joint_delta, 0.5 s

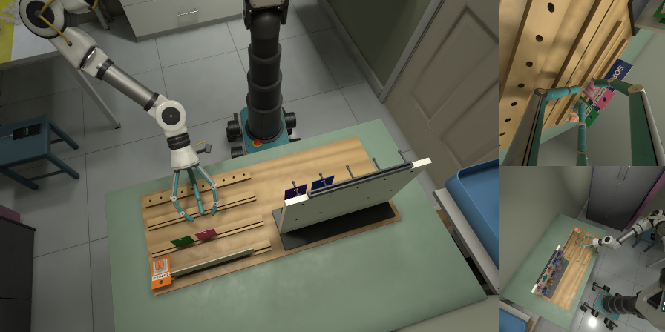R joints 49 69 -100 113 -14 -38 98, 567 -281 56, 73 12 -67, 66 10 74, 40, tips 0 -9 200, 31 18 200, -31 18 200. Torso joints 455. Base. Camera 851 -149 889, -44 3 -90, 13 99 -4

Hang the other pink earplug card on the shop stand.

R505481504475514507492501t500500500i500500500m501500500 B500500500
